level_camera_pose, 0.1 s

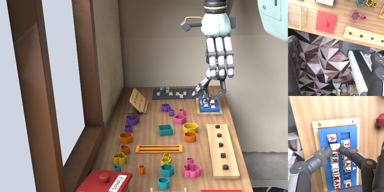R 280 659 1797, -17 97 -15, -98 -16 9, 10, tips 0 -15 145, 23 90 139, 0 12 147, -23 86 141. L 182 317 1126, 0 100 0, -8 0 100, 126, tips 0 76 145, 23 -74 147, 0 -74 147, -23 -74 147. Base. Camera 726, -2 33 94, 100 5 0
R570665699483597485402484509010t500500500i500500500m500500500r500500500 L546579532500600500492500600126t500500500i500500500m500500500r500500500 B500500500

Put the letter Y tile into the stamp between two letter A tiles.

R570665699483597485402484509000t500505498i500503497m500494498
